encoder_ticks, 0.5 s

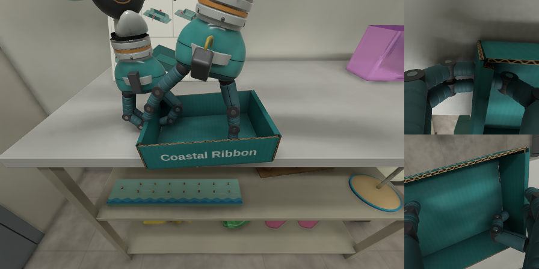R joints 94 39 -89 99 91 -59 -4, 429 17 868, -1 25 -97, 14 96 25, 126, tips 0 -75 146, 12 73 147, -12 74 147. L joints 89 43 -92 86 -91 65 -26, 495 104 809, 1 -5 -100, 3 -100 5, 4, tips 0 18 129, 12 -3 130, -12 -3 130. Torso joints 475. Base. Head 0 40. Camera 193 0 1036, 77 0 -64, 0 -100 0
3120,2490,1040,3171,3084,1373,2004,126,0,-75,146,12,73,147,-12,74,147,3062,2533,998,3030,1012,2784,1756,4,0,18,129,12,-3,130,-12,-3,130,475,0,0,2048,2048,2502

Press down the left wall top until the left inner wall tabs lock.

3105,2484,1030,3165,3065,1382,2011,126,0,-75,145,12,74,147,-12,73,147,3060,2531,997,3028,1011,2782,1755,0,0,12,126,12,4,127,-12,4,126,474,0,0,2048,2048,2501
